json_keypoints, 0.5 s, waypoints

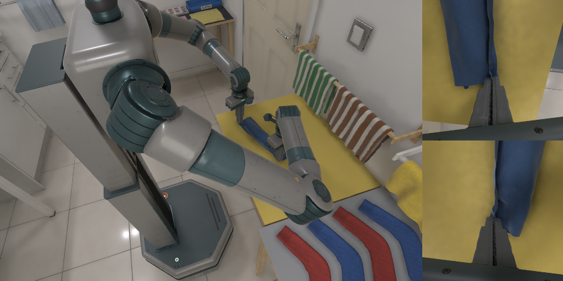R 513 -90 780, 1 0 -100, 96 26 1, 2. L 440 186 780, 0 0 -100, -97 -26 0, 2. Base. Camera 132 -585 1641, 12 63 -77, 95 -30 -9
{"right": {"points": [511.6, -89.5, 899.7, 502.8, -92.4, 779.6, 523.8, -86.7, 779.9]}, "left": {"points": [439.9, 185.5, 900.5, 429.0, 183.0, 780.5, 450.3, 188.7, 780.4]}, "base": [0.0, 0.0, 0.000]}

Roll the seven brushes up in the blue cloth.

{"right": {"points": [526.3, -83.1, 899.7, 522.3, -86.6, 779.4, 541.0, -79.5, 780.2]}, "left": {"points": [433.1, 183.2, 899.8, 423.4, 179.8, 779.8, 442.1, 186.8, 779.8]}}
